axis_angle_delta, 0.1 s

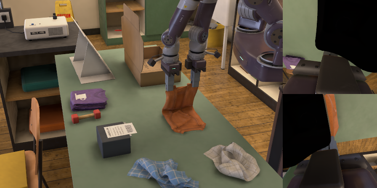R 324 15 159, 0 -1 -100, 30 -95 1, 7. L 436 54 159, 0 0 -100, -30 95 0, 3. Base. Camera 515 1363 815, 3 -88 -47, -100 -3 -1

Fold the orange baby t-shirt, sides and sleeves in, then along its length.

right position: -0.7 2.3 -0.7; rotation: 0.90 0.38 0.20 0.2; gripper: 0.7
left position: -0.7 2.3 -0.6; rotation: 0.98 0.18 -0.04 0.2; gripper: 0.0
base: 0.0 0.0 0.0
